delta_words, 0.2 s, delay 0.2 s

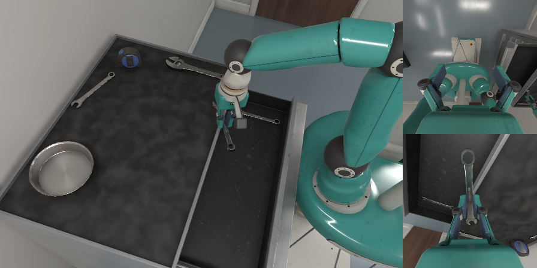R 115 661 482, 0 100 0, -98 0 -20, 13. L 457 479 -27, 0 100 0, -96 0 29, 96. Camera 1687, 6 83 55, 100 -8 0

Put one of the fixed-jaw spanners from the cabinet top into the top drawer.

R right 56 down 63 near 15 cw 15 close 13 L right 0 tipaway 0
